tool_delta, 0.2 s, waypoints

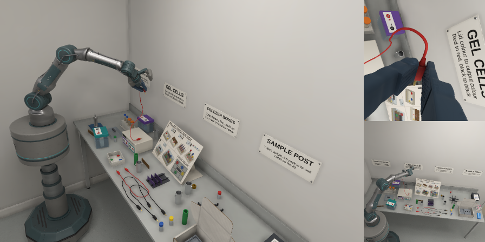R -226 557 1572, 34 73 60, 89 -45 3, 11. Base. Camera 1920, 4 45 89, 100 -8 0

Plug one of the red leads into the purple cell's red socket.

R512478548505514507489 B500500500
